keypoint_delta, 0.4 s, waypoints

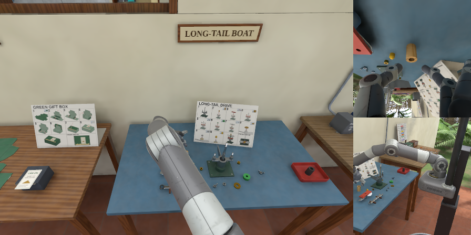R 58 843 724, 56 83 9, -8 -6 100, 49, tips 0 -37 176, 30 125 157, 0 35 178, -30 125 157. Base. Camera 927, 0 63 78, 100 0 0

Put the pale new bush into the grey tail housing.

R498531499t500500500i500499500m500500500r500500500 B500500500
